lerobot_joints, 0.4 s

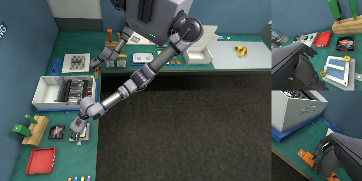R joints -41 10 96 -36 -35 75, 193 -380 39, 0 0 -100, 76 -65 0, 0, tips 15 37 109, 21 54 110, 5 44 66, -12 41 59, -27 39 54. L joints 33 -17 49 156 48 -165, 633 -22 150, 0 0 -100, -100 0 0, 96, tips 15 12 123, 26 -105 124, 5 -106 125, -16 -106 122, -40 -102 103. Torso joints 703. Base. Camera 680 378 1067, -46 -29 -84, -63 77 8
{"right_j1.pos": -40.8, "right_j2.pos": 9.7, "right_j3.pos": 96.2, "right_j4.pos": -36.0, "right_j5.pos": -34.6, "right_j6.pos": 74.9, "right_grip.pos": 0, "right_thumb_x.pos": 15.5, "right_thumb_y.pos": 36.5, "right_thumb_z.pos": 108.6, "right_index_x.pos": 21.5, "right_index_y.pos": 54.0, "right_index_z.pos": 109.9, "right_middle_x.pos": 5.0, "right_middle_y.pos": 43.8, "right_middle_z.pos": 66.2, "right_ring_x.pos": -11.6, "right_ring_y.pos": 41.3, "right_ring_z.pos": 58.8, "right_little_x.pos": -27.4, "right_little_y.pos": 38.7, "right_little_z.pos": 53.7, "left_j1.pos": 33.2, "left_j2.pos": -17.3, "left_j3.pos": 49.2, "left_j4.pos": 156.4, "left_j5.pos": 47.8, "left_j6.pos": -164.8, "left_grip.pos": 100, "left_thumb_x.pos": 15.0, "left_thumb_y.pos": 12.0, "left_thumb_z.pos": 123.1, "left_index_x.pos": 25.9, "left_index_y.pos": -105.4, "left_index_z.pos": 124.4, "left_middle_x.pos": 5.0, "left_middle_y.pos": -106.2, "left_middle_z.pos": 125.3, "left_ring_x.pos": -16.1, "left_ring_y.pos": -106.4, "left_ring_z.pos": 121.7, "left_little_x.pos": -39.7, "left_little_y.pos": -102.0, "left_little_z.pos": 103.2, "t1.pos": 702.8, "forward.pos": 0.0, "left.pos": 0.0, "turn_left.pos": 0.0}

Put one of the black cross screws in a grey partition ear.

{"right_j1.pos": -41.3, "right_j2.pos": 10.0, "right_j3.pos": 99.6, "right_j4.pos": -33.3, "right_j5.pos": -36.5, "right_j6.pos": 71.3, "right_grip.pos": 0, "right_thumb_x.pos": 16.3, "right_thumb_y.pos": 39.9, "right_thumb_z.pos": 107.2, "right_index_x.pos": 21.5, "right_index_y.pos": 50.9, "right_index_z.pos": 108.3, "right_middle_x.pos": 5.0, "right_middle_y.pos": 43.8, "right_middle_z.pos": 66.1, "right_ring_x.pos": -11.4, "right_ring_y.pos": 41.3, "right_ring_z.pos": 58.7, "right_little_x.pos": -27.1, "right_little_y.pos": 38.7, "right_little_z.pos": 53.6, "left_j1.pos": 33.3, "left_j2.pos": -17.3, "left_j3.pos": 49.1, "left_j4.pos": 156.3, "left_j5.pos": 47.7, "left_j6.pos": -164.7, "left_grip.pos": 100, "left_thumb_x.pos": 15.0, "left_thumb_y.pos": 11.9, "left_thumb_z.pos": 123.1, "left_index_x.pos": 25.9, "left_index_y.pos": -105.4, "left_index_z.pos": 124.4, "left_middle_x.pos": 5.0, "left_middle_y.pos": -106.2, "left_middle_z.pos": 125.3, "left_ring_x.pos": -16.1, "left_ring_y.pos": -106.4, "left_ring_z.pos": 121.7, "left_little_x.pos": -39.7, "left_little_y.pos": -102.0, "left_little_z.pos": 103.2, "t1.pos": 702.8, "forward.pos": 0.1, "left.pos": 0.0, "turn_left.pos": 0.0}
